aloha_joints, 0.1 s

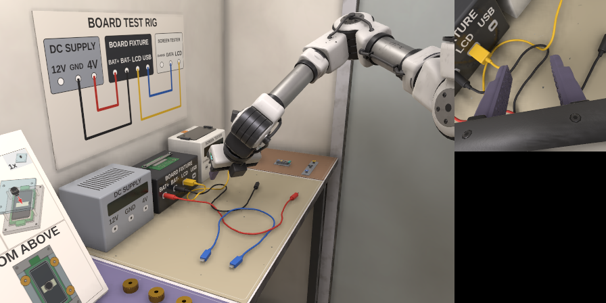R joints 39 108 -112 127 -129 86 126, 738 37 75, 62 -36 -70, -51 -86 0, 46. Torso joints 642. Base. Camera 174 731 430, 59 -74 -32, -78 -62 0
[0.689, 1.880, -1.951, 2.215, -2.252, 1.504, 2.198, 0.41, 0.642, 0.000, 0.000, 0.000]

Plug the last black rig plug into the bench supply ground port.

[0.708, 1.863, -1.940, 2.194, -2.184, 1.590, 2.284, 0.41, 0.642, 0.000, 0.000, 0.000]
